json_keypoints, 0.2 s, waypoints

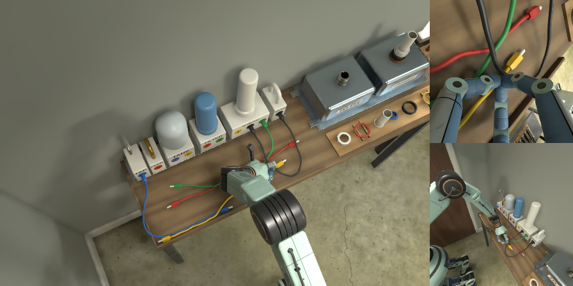R 486 -155 18, 6 -67 -74, -83 -44 33, 0, tips 0 -9 143, 6 3 143, -7 3 143. Base. Camera 173 210 1414, 33 -16 -93, -44 -90 -1
{"arm": {"points": [479.4, -74.8, 107.6, 494.3, -150.4, 15.0, 477.7, -159.2, 21.7], "thumb": [0.0, -8.8, 143.2], "index": [6.1, 3.3, 142.7], "middle": [-6.5, 3.0, 142.6]}, "base": [0.0, 0.0, 0.000]}

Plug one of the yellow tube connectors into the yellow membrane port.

{"arm": {"points": [480.4, -90.5, 106.9, 496.6, -165.8, 14.1, 477.6, -175.7, 21.7], "thumb": [0.0, -9.4, 143.5], "index": [4.8, 3.0, 142.5], "middle": [-5.3, 2.8, 142.3]}, "base": [0.1, 0.0, 0.000]}
